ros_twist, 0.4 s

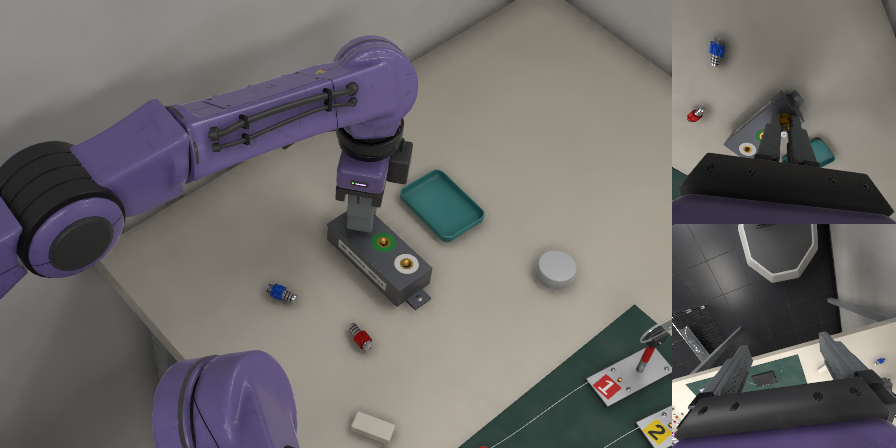R 357 -34 198, 0 0 -100, 0 100 0, 94. L 692 278 48, 0 0 -100, 70 72 0, 15. Camera 220 -324 1021, 36 49 -79, 84 -55 4

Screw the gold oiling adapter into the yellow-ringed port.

right_twist: {linear: {x: 0.000, y: 0.000, z: 0.000}, angular: {x: 0.00, y: 0.00, z: 0.00}}
right_gripper: {position: 0.094}
left_twist: {linear: {x: 0.000, y: 0.000, z: -0.001}, angular: {x: 0.01, y: -0.01, z: -2.09}}
left_gripper: {position: 0.010}
